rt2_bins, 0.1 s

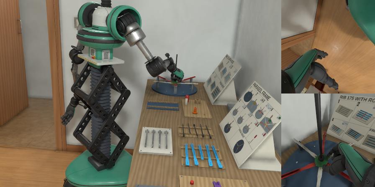R 541 -103 839, 21 47 -86, 90 -43 -2, 18, tips 15 24 124, 15 70 125, 6 43 74, -10 40 66, -21 39 60. L -163 355 489, -84 -16 -51, -37 -53 76, 96, tips 15 12 123, 21 -106 124, 4 -106 125, -13 -107 122, -28 -104 102. Base. Camera -861 -1579 1426, 56 76 -33, 81 -58 4

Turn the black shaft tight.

0 128 128 128 128 128 128 208 128 128 128 128 128 128 128 128 128 128 128 128 128 128 128 128 128 128 128 128 128 0 128 128 128 128 128 128 128 128 128 128 128 128 128 128 128 128 128 128
